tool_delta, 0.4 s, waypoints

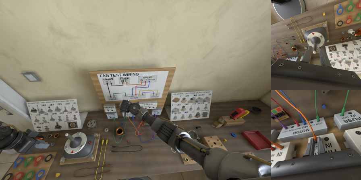R -73 683 494, -3 88 48, -100 1 -8, 11. L -469 512 160, 9 98 19, -91 0 41, 28. Base. Camera 865, 0 66 75, 100 0 0

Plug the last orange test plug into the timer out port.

R503500499499496501517 L497502502500500500500 B501500500
